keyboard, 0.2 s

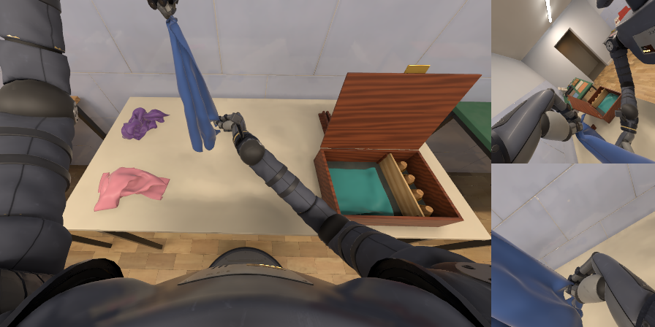R -99 445 468, -83 34 43, 46 0 89, 0, tips 15 41 125, 22 50 125, 6 46 125, -12 47 122, -28 49 109. L -144 111 417, 47 88 2, -84 44 32, 0, tips 18 -37 125, 21 -50 125, 6 -47 125, -13 -47 121, -28 -49 109. Base. Head 0 57. Camera 624, 0 84 54, 100 0 0

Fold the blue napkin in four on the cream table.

R> d7 r5 w1 k1 q1 l2 L> a4 f2 w4 q3
